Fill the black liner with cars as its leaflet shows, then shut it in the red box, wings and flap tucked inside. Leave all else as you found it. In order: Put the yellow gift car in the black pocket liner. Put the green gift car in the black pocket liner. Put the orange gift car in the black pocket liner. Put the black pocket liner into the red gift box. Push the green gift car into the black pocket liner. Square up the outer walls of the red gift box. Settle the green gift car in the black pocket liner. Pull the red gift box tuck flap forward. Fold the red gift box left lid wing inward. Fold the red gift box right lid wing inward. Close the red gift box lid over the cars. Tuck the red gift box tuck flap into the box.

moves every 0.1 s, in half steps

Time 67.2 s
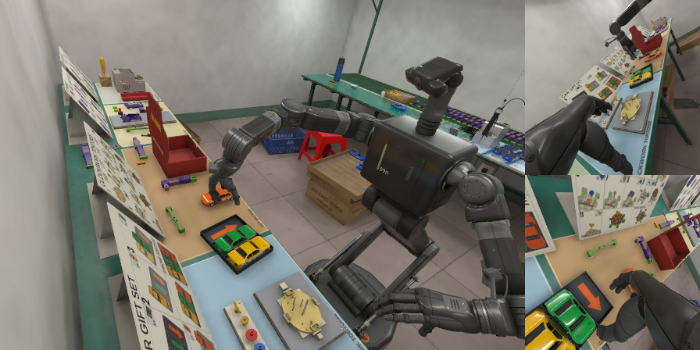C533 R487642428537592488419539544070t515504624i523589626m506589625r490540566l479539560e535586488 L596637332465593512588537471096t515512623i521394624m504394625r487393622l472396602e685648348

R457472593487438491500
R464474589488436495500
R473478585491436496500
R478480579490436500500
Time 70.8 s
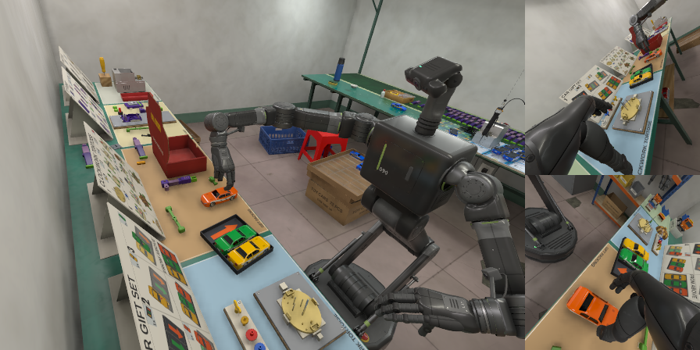C533 R480651467485598515555521419070t515504624i523589626m506589625r490540566l479539560e533599521 L596637332465593512588537471096t515512623i521394624m504394625r487393622l472396602e685648348

R502554500509496494500e496514466
R502564501503498497500
R502562501
R500548502
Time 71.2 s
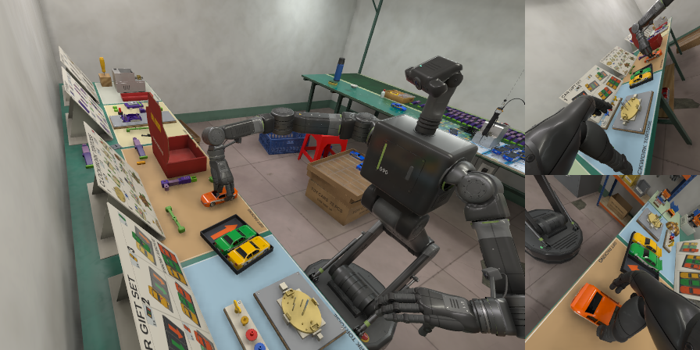C533 R480666467488597519558522421070t515504624i523589626m506589625r490540566l479539560e533604516 L596637332465593512588537471096t515512623i521394624m504394625r487393622l472396602e685648348

R500528502
R502510501
R502502501
hold
hold
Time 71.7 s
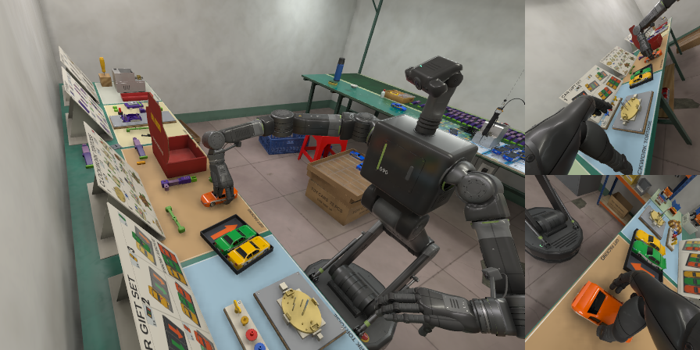C533 R480668467488597519558522421070t515504624i523589626m506589625r490540566l479539560e533606515 L596637332465593512588537471096t515512623i521394624m504394625r487393622l472396602e685648348

hold
hold
R502496500
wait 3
R500498500t500506500i500497500m500495500
R500500500499500502500
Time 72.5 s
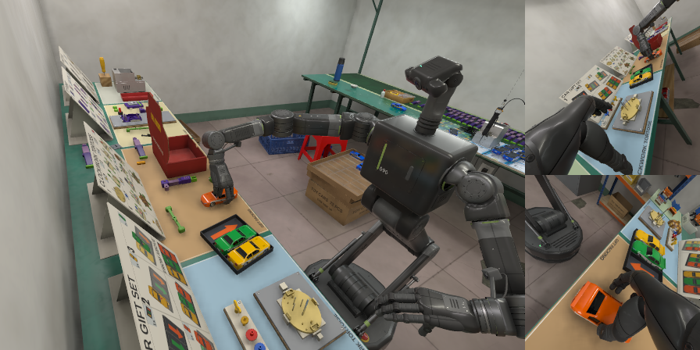C533 R480668467487597518557522421065t515507624i523588626m506587625r490540566l479539560e533606515 L596637332465593512588537471096t515512623i521394624m504394625r487393622l472396602e685648348

Rt500505500i500497500m500495500
Rt499500500i500497500m500495500
Ri500496500m500495500
Rm500495500
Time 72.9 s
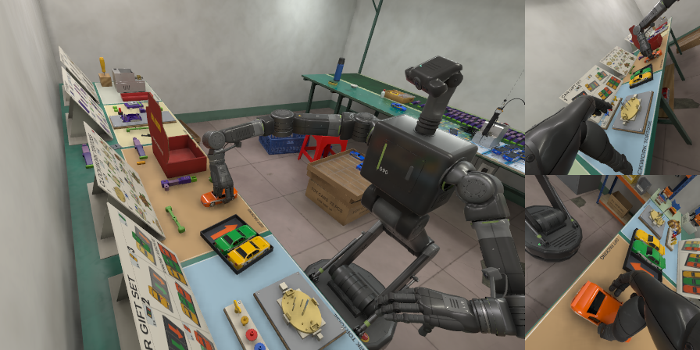C533 R480668467487597518557522421060t515507624i523584626m506580625r490540566l479539560e533606516 L596637332465593512588537471096t515512623i521394624m504394625r487393622l472396602e685648348

Ri501496500m500495500
Ri501496500m500495500
Ri500496500m500495500
Rt500501500i500495500m500495500
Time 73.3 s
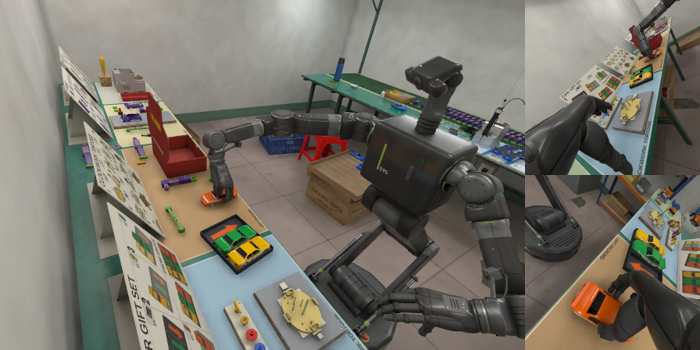C533 R480668467487597518557522421055t515507624i524579626m506575625r490540566l479539560e533606516 L596637332465593512588537471096t515512623i521394624m504394625r487393622l472396602e685648348

Ri500495500m501500500
Ri500494500m500501500
Ri500494499
Rt500505500i500497499m500498499
